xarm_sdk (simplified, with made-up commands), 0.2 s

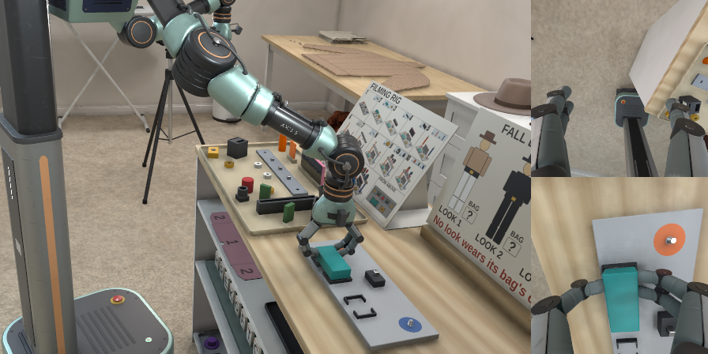R 287 -679 31, 2 7 -100, 93 -36 -1, 37, tips 0 -25 130, 12 28 130, -12 29 130. L 567 183 217, 0 0 -100, 0 -100 0, 126, tips 0 75 145, 12 -74 147, -12 -74 147. Base. Camera -445 -1355 643, 58 71 -41, 79 -60 8
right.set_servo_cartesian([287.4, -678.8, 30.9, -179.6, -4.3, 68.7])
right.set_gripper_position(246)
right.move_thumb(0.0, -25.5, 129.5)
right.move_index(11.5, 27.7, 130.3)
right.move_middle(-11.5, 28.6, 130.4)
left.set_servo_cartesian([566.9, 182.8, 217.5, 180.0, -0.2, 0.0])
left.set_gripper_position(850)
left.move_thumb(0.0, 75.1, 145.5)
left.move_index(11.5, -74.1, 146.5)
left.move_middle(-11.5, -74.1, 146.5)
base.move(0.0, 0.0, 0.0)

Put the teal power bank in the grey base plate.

right.set_servo_cartesian([287.2, -678.3, 26.2, -179.6, -4.2, 68.8])
right.set_gripper_position(143)
right.move_thumb(0.0, -13.5, 123.5)
right.move_index(11.5, 18.7, 127.3)
right.move_middle(-11.5, 19.6, 127.4)
left.set_servo_cartesian([566.7, 182.9, 217.6, 179.9, -0.2, 0.0])
